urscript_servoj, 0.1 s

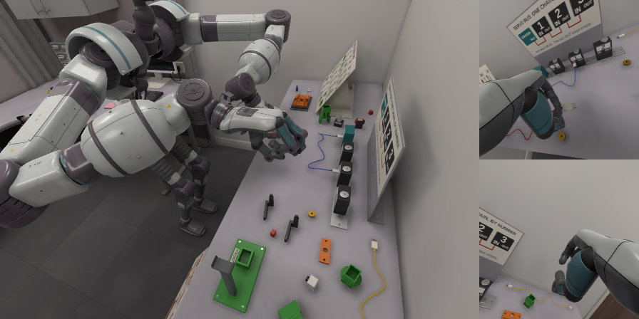R joints 77 73 -48 128 19 -65 69, 740 -359 1118, 57 -9 -81, 81 -11 58, 7, tips 24 39 133, 26 78 135, 9 54 93. L joints 113 26 -103 122 48 -98 120, 604 -22 899, -2 -2 -100, -93 -37 2, 0, tips 24 -47 133, 28 -66 135, 9 -54 85. Torso joints 445. Base. Camera 814 -751 1483, -34 66 -67, 92 37 -11
servoj([1.3502, 1.2724, -0.8337, 2.2415, 0.3306, -1.1311, 1.2046]) # right
rq_move(240) # right
set_thumb([0.024, 0.039, 0.133]) # right
set_index([0.026, 0.078, 0.135]) # right
set_middle([0.009, 0.054, 0.093]) # right
servoj([1.9668, 0.4615, -1.7895, 2.1365, 0.8404, -1.7044, 2.0964]) # left
rq_move(255) # left
set_thumb([0.024, -0.047, 0.133]) # left
set_index([0.028, -0.066, 0.135]) # left
set_middle([0.009, -0.054, 0.085]) # left
set_torso([0.445])
set_base([0.000, 0.000, 0.0000])

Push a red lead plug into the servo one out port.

servoj([1.3497, 1.2736, -0.8331, 2.2414, 0.3312, -1.1273, 1.2056]) # right
servoj([1.9447, 0.3535, -1.7434, 2.0053, 0.9176, -1.7928, 2.2135]) # left
set_thumb([0.024, -0.050, 0.131]) # left
set_index([0.028, -0.063, 0.133]) # left
set_base([0.000, 0.000, 0.0001])
